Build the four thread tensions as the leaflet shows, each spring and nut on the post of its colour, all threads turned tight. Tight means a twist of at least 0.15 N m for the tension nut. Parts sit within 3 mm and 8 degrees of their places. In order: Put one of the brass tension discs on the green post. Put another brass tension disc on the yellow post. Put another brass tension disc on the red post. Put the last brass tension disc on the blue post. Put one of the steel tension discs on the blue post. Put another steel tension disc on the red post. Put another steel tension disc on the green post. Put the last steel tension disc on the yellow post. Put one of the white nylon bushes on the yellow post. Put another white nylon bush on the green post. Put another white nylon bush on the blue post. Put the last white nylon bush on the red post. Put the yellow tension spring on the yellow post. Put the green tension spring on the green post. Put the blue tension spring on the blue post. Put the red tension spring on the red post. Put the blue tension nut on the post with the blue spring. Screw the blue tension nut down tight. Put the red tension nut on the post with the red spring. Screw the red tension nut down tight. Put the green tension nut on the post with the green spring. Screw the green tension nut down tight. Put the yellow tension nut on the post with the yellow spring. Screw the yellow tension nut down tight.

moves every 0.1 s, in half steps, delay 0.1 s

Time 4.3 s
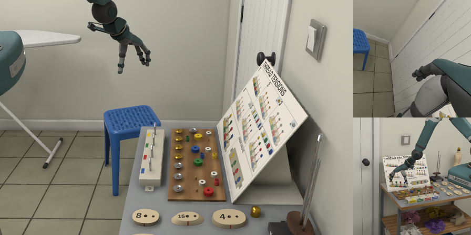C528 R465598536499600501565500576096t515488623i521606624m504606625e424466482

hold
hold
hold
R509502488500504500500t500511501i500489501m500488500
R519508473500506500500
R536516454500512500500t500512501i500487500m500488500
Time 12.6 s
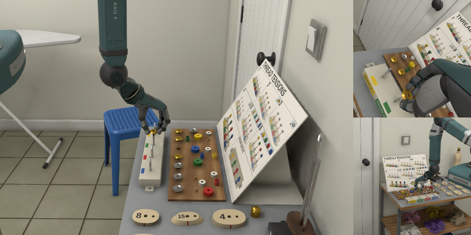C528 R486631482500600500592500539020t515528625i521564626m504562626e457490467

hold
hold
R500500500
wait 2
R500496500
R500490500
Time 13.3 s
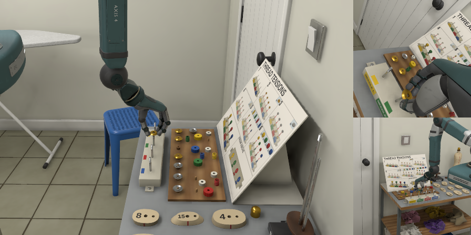C528 R486632482500600500592500539020t515528625i521564626m504562626e458492467

hold
hold
R500502500
R500504500
R500506500
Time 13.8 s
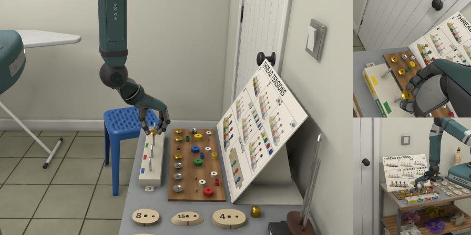C528 R486632482500600500592500539020t515528625i521564626m504562626e457491467

R500506500
R500504500
hold
hold
R500494500
R500490500
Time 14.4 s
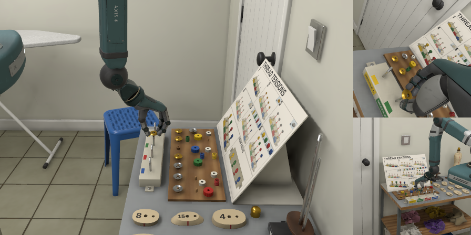C528 R486633482500600500592500539020t515528625i521564626m504562626e458492467

hold
hold
R500502500
R500504500
R500506500
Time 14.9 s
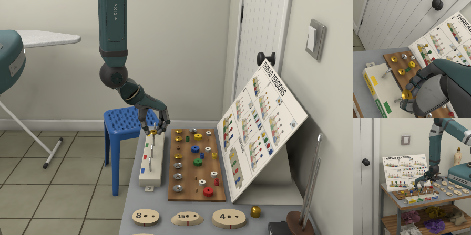C528 R486632482500600500592500539020t515528625i521564626m504562626e457491467

R500506500
R500504500
hold
hold
R500506500
R500516500
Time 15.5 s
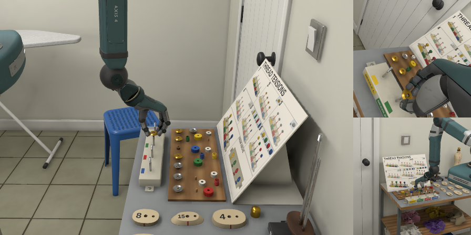C528 R486633482500600500592500539020t515528625i521564626m504562626e458492467

R500524500
R500528500
R500528500
R500528500
R500520500
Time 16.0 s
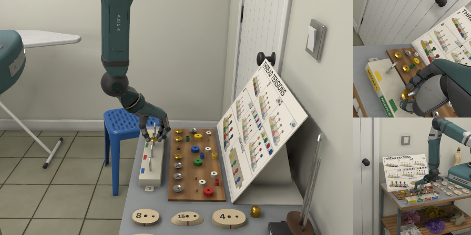C528 R486639482500600500592500539020t515528625i521564626m504562626e460498468

R500512500
hold
hold
hold
Rt500503500i500498500m500500499
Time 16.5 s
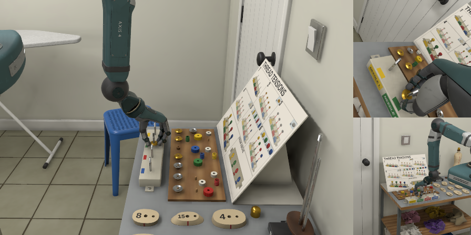C528 R486642482500600500592500539020t515528625i521564625m504562626e461501468

Rt499500500i500499500m500499500
Rt500498500i500502500m500502500
Rt500496500i500504500m500504501
Rt501494500i500507500m500509500
Rt501496500i500505500
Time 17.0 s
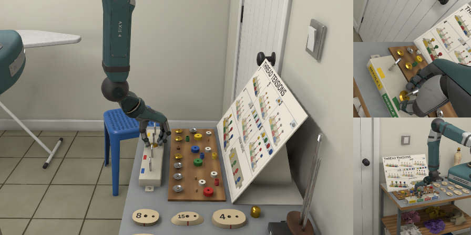C528 R486642482500600500592500539026t515525625i521567626m504565626e461501468

Rt500499499
Rm500501500
hold
Ri500499500
R500492500
R500478500
R501452502
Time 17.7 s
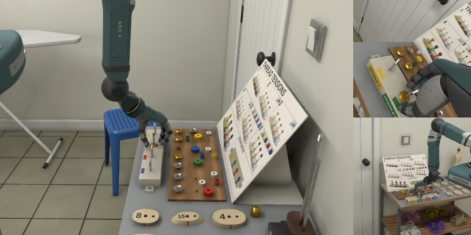C528 R486641482500600500592500539032t515523624i521570626m504570626e461500468

R503424505
R515424521500496500500
R536452551500492500500
R552488574500490500500
R558520580500490500500
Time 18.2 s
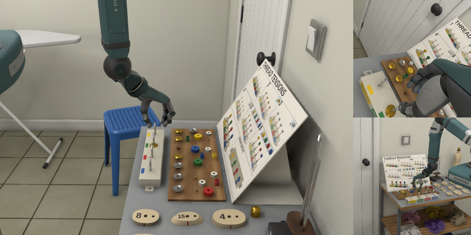C528 R489626488500600500591500541032t515523624i521570626m504570626e454486468

R554540577500490500500
R551548572500490500500
R541546559
R529538541502496499500
R515522521
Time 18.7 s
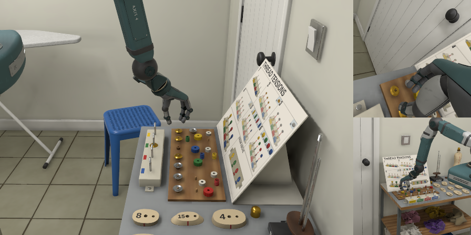C528 R504635507499600499587501549032t515523624i521570626m504570626e457499476

R504508507
hold
hold
R500516507500498500500
R498530513
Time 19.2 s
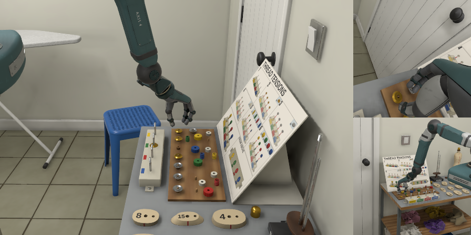C528 R505638510500600500587500550032t515523624i521570626m504570626e457503478

R496538509500498500500
R498534504
R497524499
R500512500
hold
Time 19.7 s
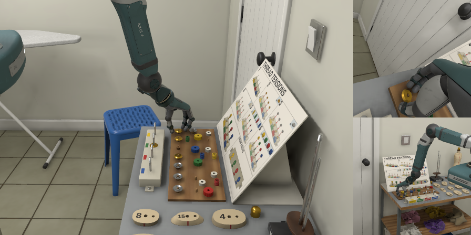C528 R505647511500600500586500551032t515523624i521570626m504570626e458510479

hold
hold
Rt500504501i500494500m500494500
hold
Rt500504500i500493499m500494499
Rt500506500i500493500m500494500
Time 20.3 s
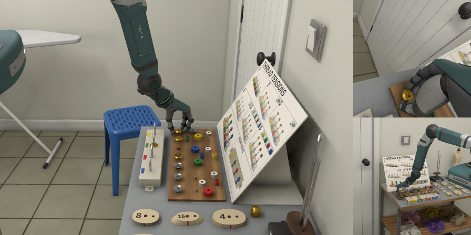C528 R505647511500600500586500551024t515526625i521565626m504565626e459511480

Rt500506500i500498500m500495500
Rt500502500m501500500
Rt500505498i500497498m501499499
Rt500506497i500495498
R500494500t500505499i500496499m500498499
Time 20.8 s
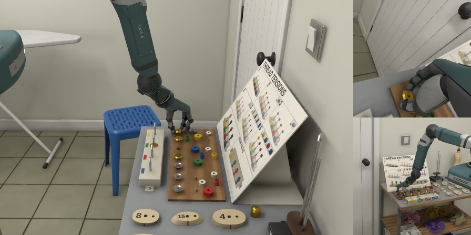C528 R505647511500600500586500551020t515528625i521563625m504564626e459511480

R500480500
R495460496t501504499
R485440490t501505499
R470432480
R451436468
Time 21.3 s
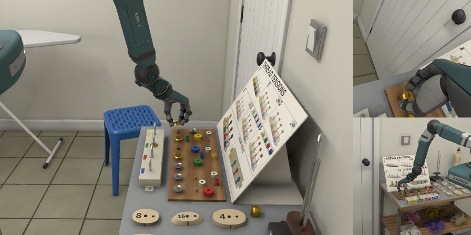C528 R503637510500600500586500551020t515528625i522563626m504563625e457503478

R439450459t500506499i499496499m500498499
R433464456t500508499i499495499m500497499
R443480461500502500500t500508498
R461492472
R478500485
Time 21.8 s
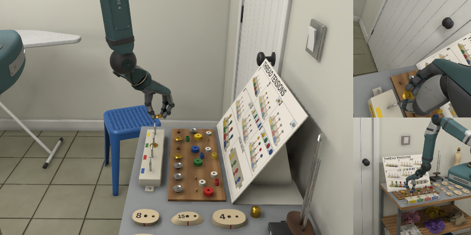C528 R487627500501600500587499550020t515528625i521563626m504563625e452488475

hold
hold
hold
R498514504498498501500
R498526508
R500526507
